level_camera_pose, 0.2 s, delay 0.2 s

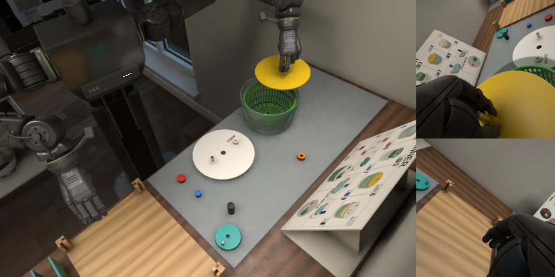R -327 609 331, 0 100 0, 53 0 -85, 59, tips 13 3 105, 18 75 106, 3 75 105, -10 76 102, -24 78 91. L 185 606 789, 1 100 1, 3 -1 100, 8, tips 13 -28 104, 21 -49 105, 5 -49 105, -8 -34 48, -18 -34 44. Base. Camera 804, -8 77 64, 100 10 0
R418652333500600500553500415059t500500500i500500500m500500500r500500500l500500500 L546651447501600501503499600008t500500500i500500500m500500500r500500500l500500500 B500500500

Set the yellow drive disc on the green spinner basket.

R418652333500600500553500415060 L535658436500600500504500600000t502487496i498507497m500505497
